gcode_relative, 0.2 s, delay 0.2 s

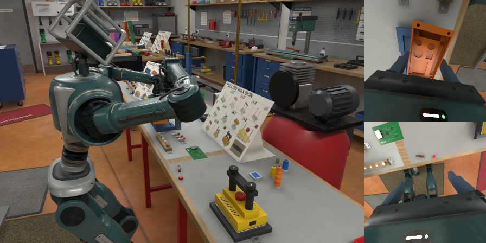R 326 -135 232, 0 0 -100, 0 -100 0, 110. L 406 369 72, -2 0 -100, -99 16 2, 75. Base. Camera 8 -1114 622, 32 88 -36, 94 -34 -1

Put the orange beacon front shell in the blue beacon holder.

T2 G91 G1 X0.7 Y1.6 Z-5.5 A0.0 B0.0 C0.2 S65.6
